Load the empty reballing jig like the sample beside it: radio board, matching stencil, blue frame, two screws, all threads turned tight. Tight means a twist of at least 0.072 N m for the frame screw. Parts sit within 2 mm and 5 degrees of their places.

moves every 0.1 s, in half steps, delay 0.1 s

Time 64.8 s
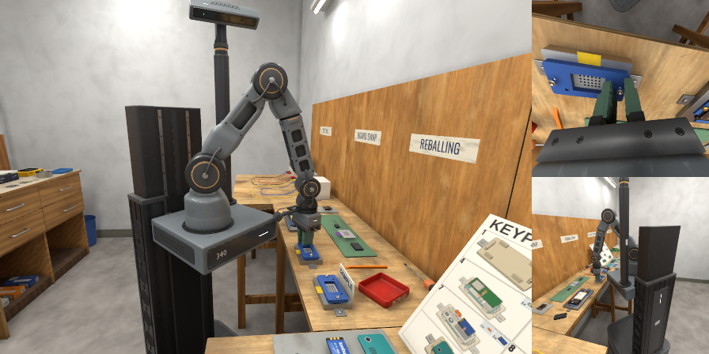C512 R533601448500600500456500590015e498473442

Re474514496
R500502500e481512496
Re490508497
hold
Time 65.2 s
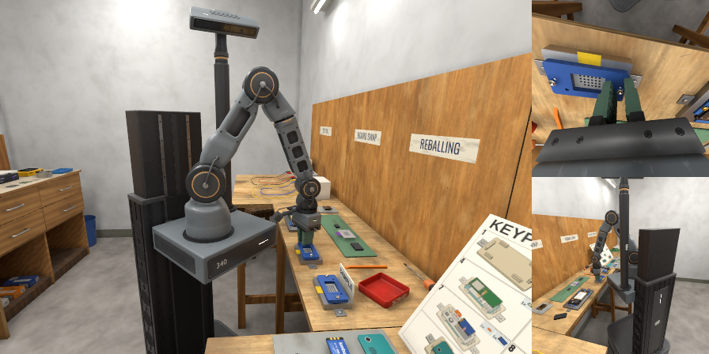C512 R533601448500600500456500590015e494476441

hold
R500500500
hold
hold
R498500499500500500495
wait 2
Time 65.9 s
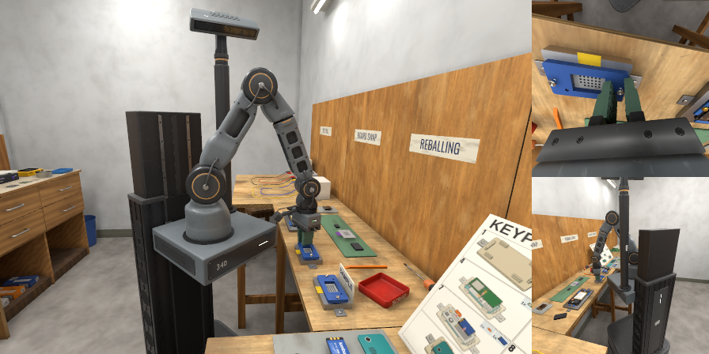C512 R532601448500600500456500590015e493475441

hold
hold
R500500500500508500497
R500500500500546500500
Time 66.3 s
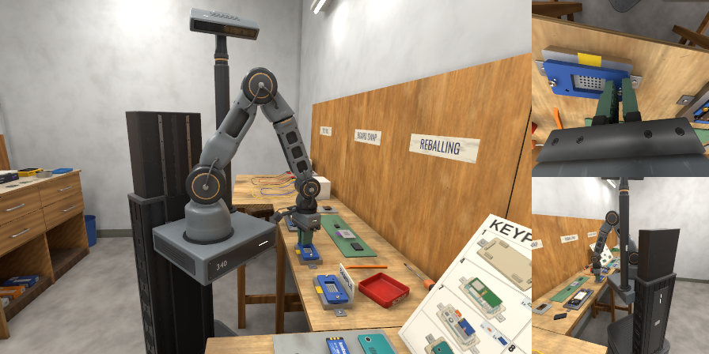C512 R532601448500600500458500591008e493476441

R500500500503588500500
R500500500503610500500
R500500500502616501500
R500500500502614501500
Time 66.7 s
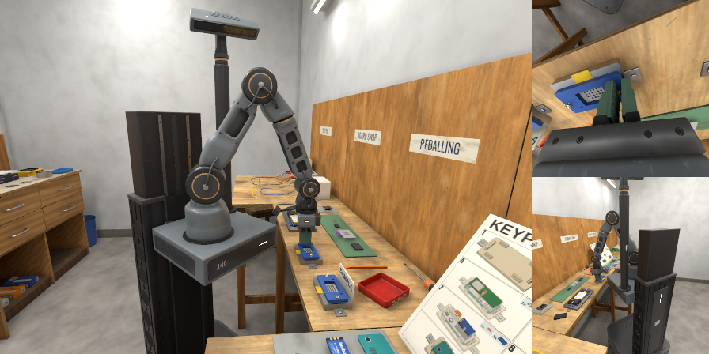C512 R532601448500600500527500596008e493475441

R500500500502616501500
R500500500500616500500
R500500500500616500500
R500500500503616500500
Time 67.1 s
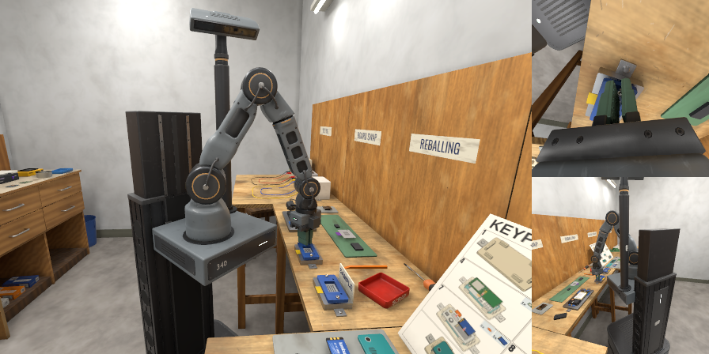C512 R532601448500600500590500545008e493475441

R498500499503616500500
R498500499502616501500
R498500499502608501500
R498500499500570500500
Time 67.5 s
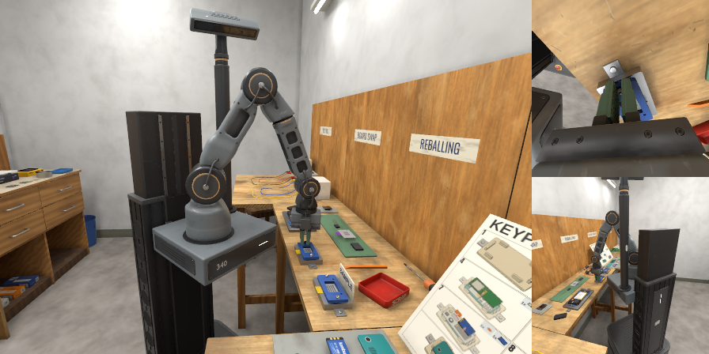C512 R533601448500600500594500465008e493475441

R498500499500528500500
hold
hold
R492500487500498500504
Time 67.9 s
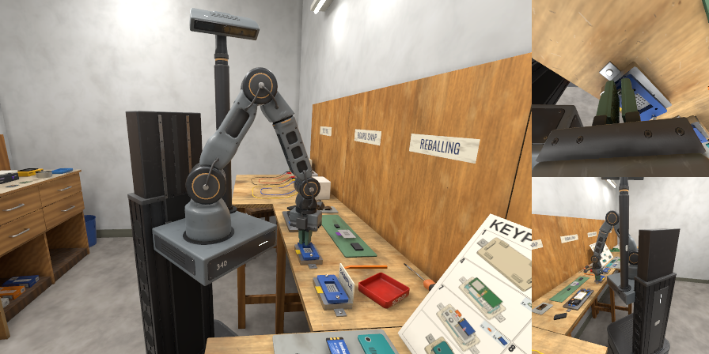C512 R533601448500600500588500453008e493475441

R488500476
R486500475
hold
hold
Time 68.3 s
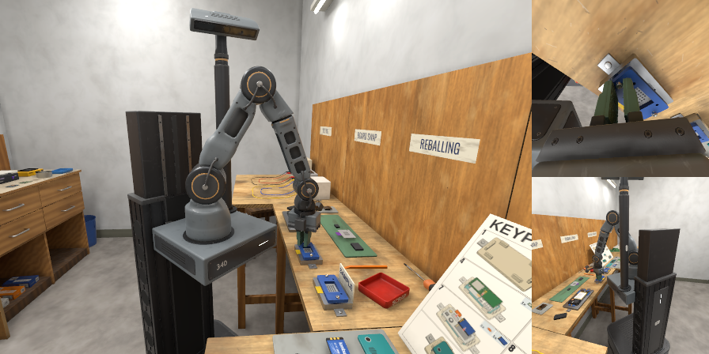C512 R531601445501600500589500454012e493475439

hold
hold
hold
hold
R508500496
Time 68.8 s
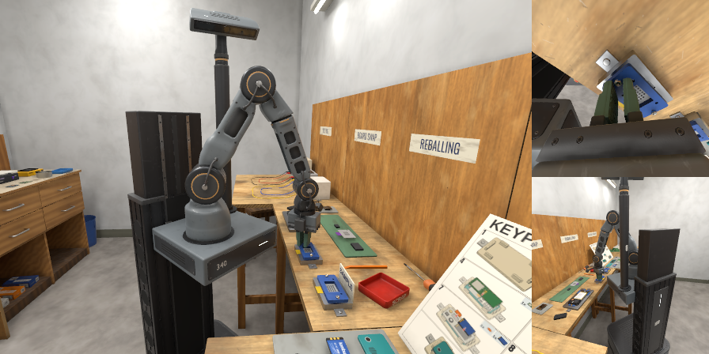C512 R531601445500600500589500454012e493475439

R515500496
R523500519
R533500543
R519500546
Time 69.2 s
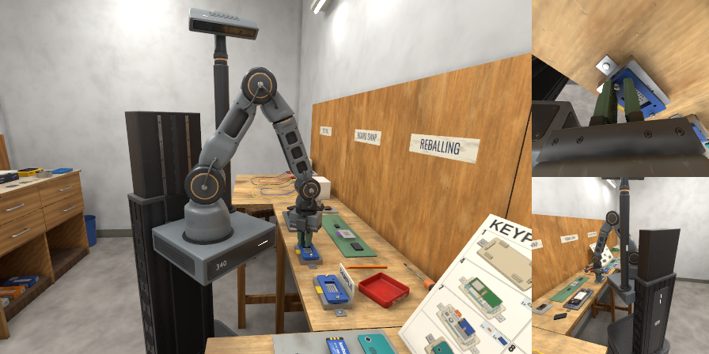C512 R533601448499600500589501454013e494476441

R494500525
R471500486
R467500457
R483500456
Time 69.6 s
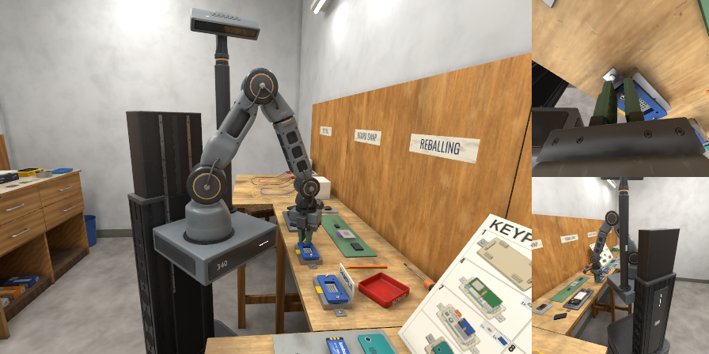C512 R532601447502600500589499454013e493475440

R508500476
R528500515
R533500543
R518498543
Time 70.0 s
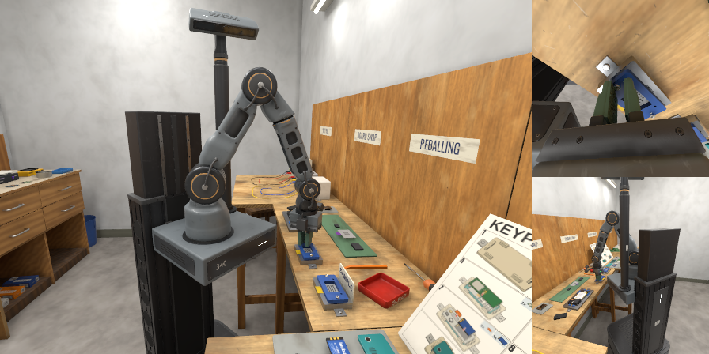C512 R534601449499600500589501454013e495476441

R491498523
R471500486
R467500457
R482500457
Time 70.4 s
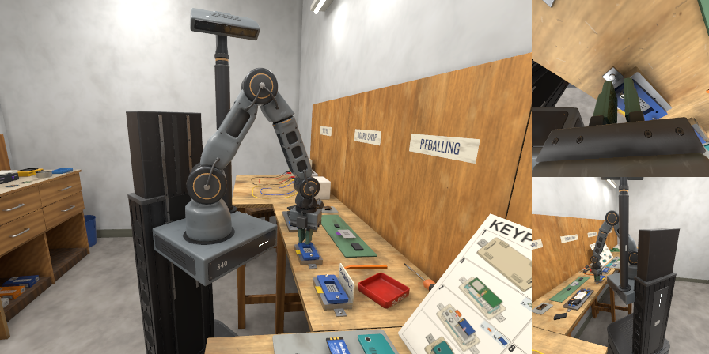C512 R532601447502600500589499454013e493475440

R508500476
R529500514
R531500542
R517500544
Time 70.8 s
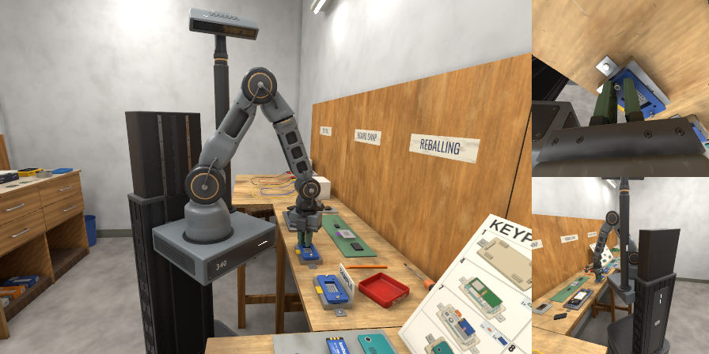C512 R533601449499600500589501454013e494476441

R492500524
R472500485
R467500457
R482500457
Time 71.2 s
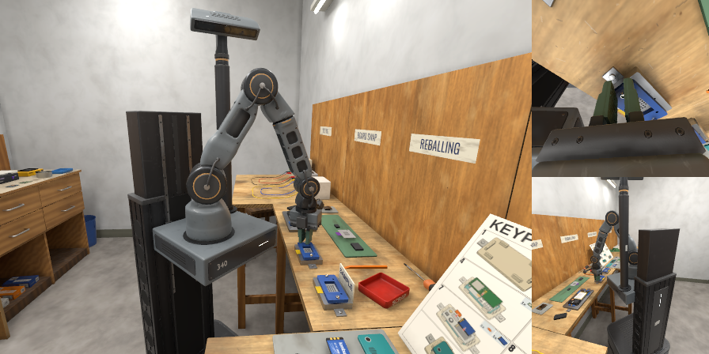C512 R532601447501600500589499454013e493475440

R508500476
R528500513
R531500542
R517500544
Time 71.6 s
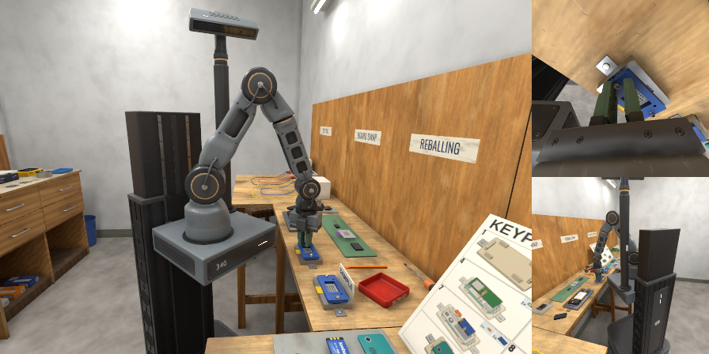C512 R533601448499600500589501454013e494476441

R494500525
R471500486
R467500457
R481500454
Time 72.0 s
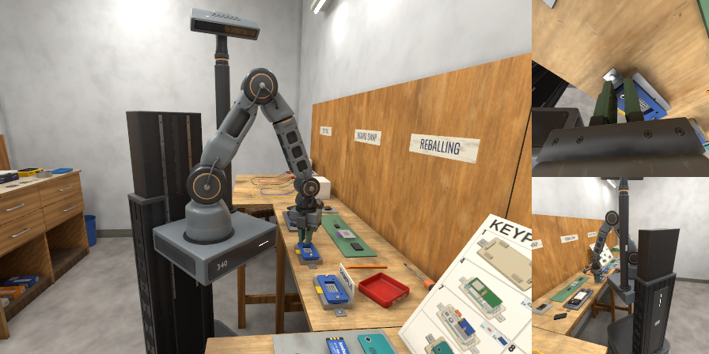C512 R532601448502600500589499454013e493475440

R506500475
R528500513
R533500543
R517500544
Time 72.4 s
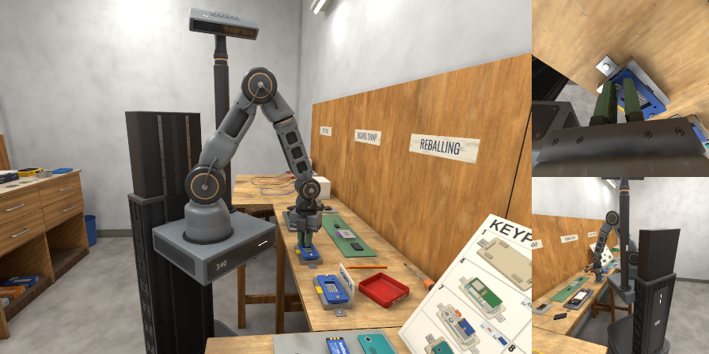C512 R533601448499600500589501454013e494476441

R495500528
R472500487
R467500457
R481500454
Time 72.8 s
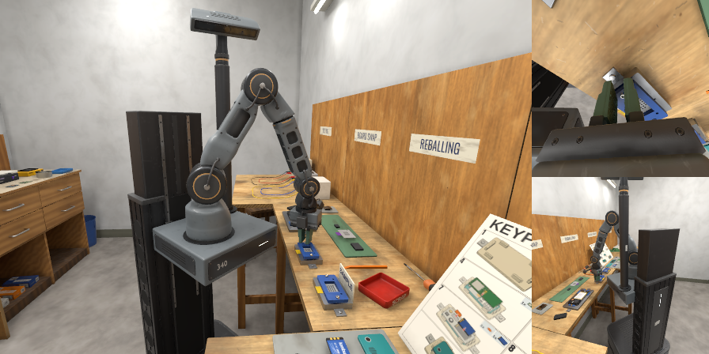C512 R532601447502600500589499454013e493475440

R506500475
R528500513
R533500543
R517498544
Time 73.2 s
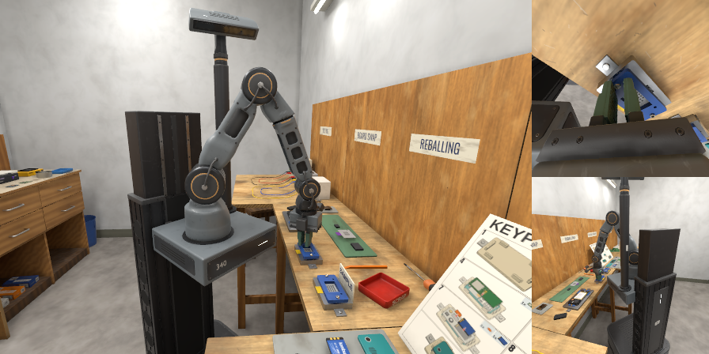C512 R533601448499600500589501454013e494476441

R494498525
R472500487
R466500458
R475502460
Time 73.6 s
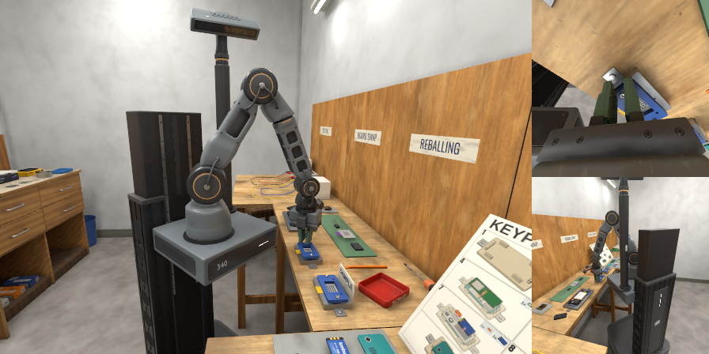C512 R532601447502600500589498454013e492475440

R492502477
hold
hold
R501500498
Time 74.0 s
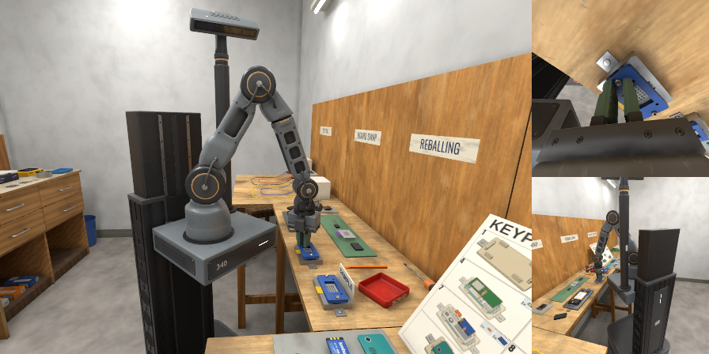C512 R531601445501600500589500454012e493475439

hold
R500498500500500500503
R500488500
R500480497500494500500
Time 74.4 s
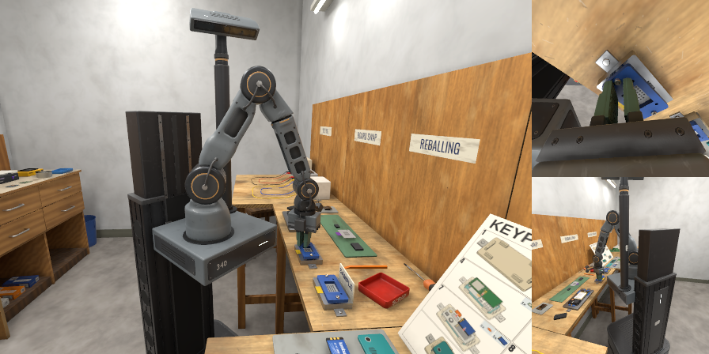C512 R531600445500600500589500454012e492475439

R505482486500470500500
R509490474497442500500
R513496465497418500500
R513498458498402499500
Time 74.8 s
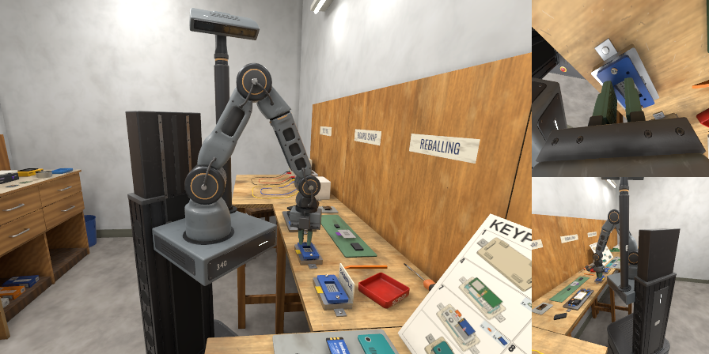C512 R532598440500600499599500489015e490474437

R514498453498394499500
R515498454497394500500
R514498456497396500500
R515500459497402500500
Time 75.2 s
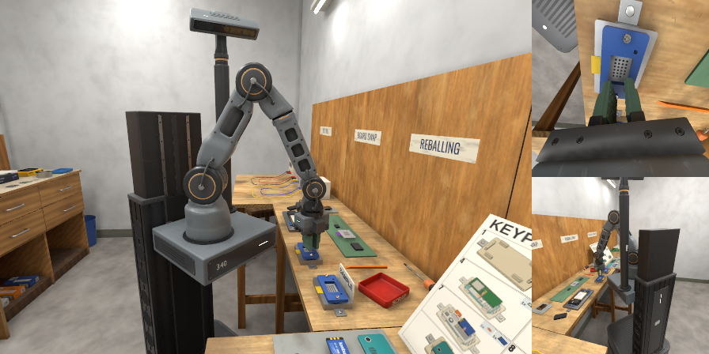C512 R535597431500600500580500560015e492474432

R513504465498420499500
R508510476498442499500
R505516486498468499500
R501520496499488502500
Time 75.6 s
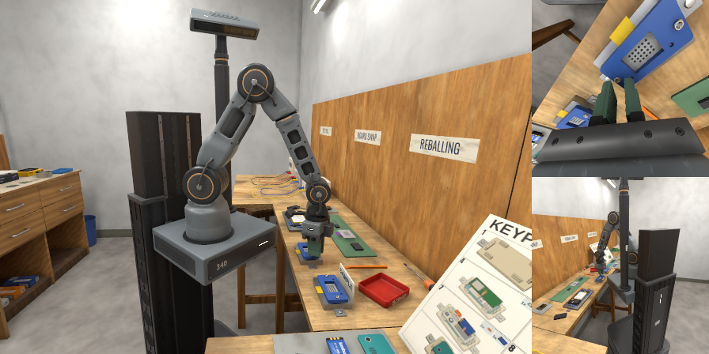C512 R537599425501600500547499588015e494476430

R500514500
R500504500500500500500
hold
R500502500
